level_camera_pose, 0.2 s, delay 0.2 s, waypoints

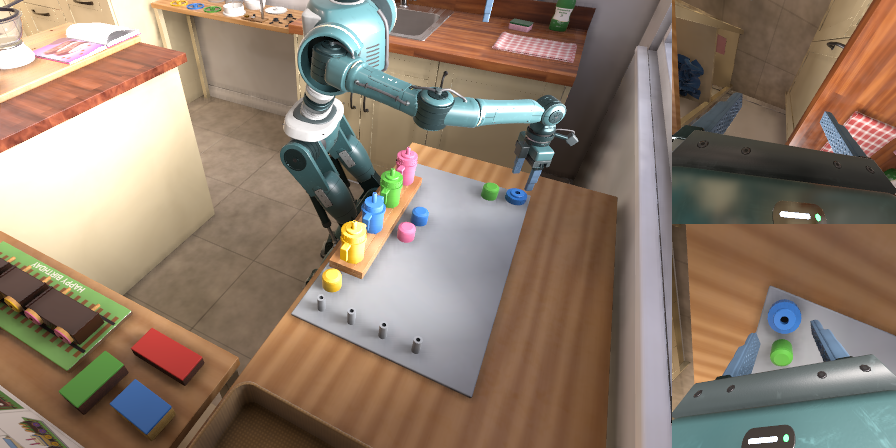R 536 704 963, 0 100 0, 10 0 -99, 72. L 541 450 1603, 0 100 0, 30 0 95, 110. Base. Camera 791, 0 68 74, 100 0 0
R634676491500600500510500401072 L635613651500600500530500595110 B500500500

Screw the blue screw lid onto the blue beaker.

R634683490500600500511500401072
